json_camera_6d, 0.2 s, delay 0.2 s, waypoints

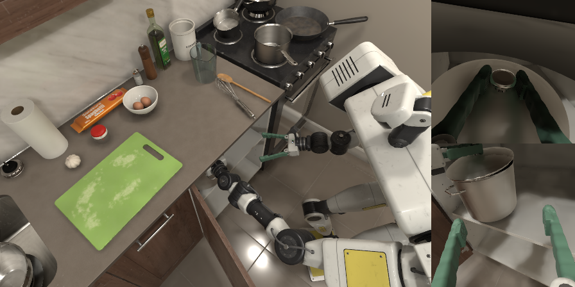R 226 16 1267, -91 8 41, 18 -81 55, 124. L -80 12 1229, -54 -57 62, 83 -48 28, 38. Camera 1622, -5 -57 -82
{"right": {"position": [0.226, 0.016, 1.267], "rotation": [-0.375, -0.576, -0.727, 0.179, -0.814, 0.552], "gripper": 0.124}, "left": {"position": [-0.080, 0.012, 1.229], "rotation": [-0.140, -0.665, -0.734, 0.828, -0.485, 0.282], "gripper": 0.038}}

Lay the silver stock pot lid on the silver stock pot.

{"right": {"position": [0.226, 0.015, 1.268], "rotation": [-0.374, -0.576, -0.727, 0.179, -0.814, 0.553], "gripper": 0.124}, "left": {"position": [-0.081, 0.015, 1.237], "rotation": [-0.136, -0.663, -0.736, 0.827, -0.485, 0.284], "gripper": 0.029}}
